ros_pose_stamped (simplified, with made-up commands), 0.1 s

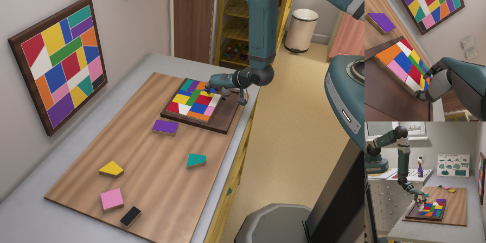R 409 -300 67, 11 -36 -93, 87 -41 26, 23, tips 15 20 124, 15 74 125, 7 43 74. Base. Camera 492 621 746, 3 -75 -66, -100 -5 0
pose: {position: {x: 0.4093, y: -0.3002, z: 0.0669}, orientation: {x: 0.839, y: 0.511, z: -0.048, w: 0.183}}
gripper: {position: 0.0234}
thumb: {thumb_x: 0.0149, thumb_y: 0.0202, thumb_z: 0.1243}
index: {index_x: 0.0150, index_y: 0.0738, index_z: 0.1254}
middle: {middle_x: 0.0067, middle_y: 0.0433, middle_z: 0.0741}
base: {forward: 0.0000, left: 0.0000, turn_left: 0.000}

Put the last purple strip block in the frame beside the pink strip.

pose: {position: {x: 0.4419, y: -0.2750, z: 0.0811}, orientation: {x: 0.821, y: 0.547, z: -0.046, w: 0.160}}
gripper: {position: 0.0609}
thumb: {thumb_x: 0.0149, thumb_y: -0.0065, thumb_z: 0.1244}
index: {index_x: 0.0150, index_y: 0.1000, index_z: 0.1254}
middle: {middle_x: 0.0066, middle_y: 0.0435, middle_z: 0.0736}
